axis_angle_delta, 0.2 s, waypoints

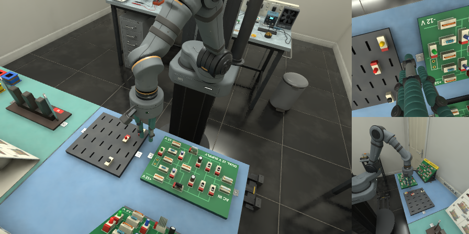R 466 -23 893, 0 0 -100, -50 87 0, 26. Base. Camera 843 193 1466, -65 -20 -73, -39 92 9

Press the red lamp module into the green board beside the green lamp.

position: 0.3 -5.3 -0.3; rotation: 0.03 0.02 1.00 0.5
base: 0.0 0.0 0.0
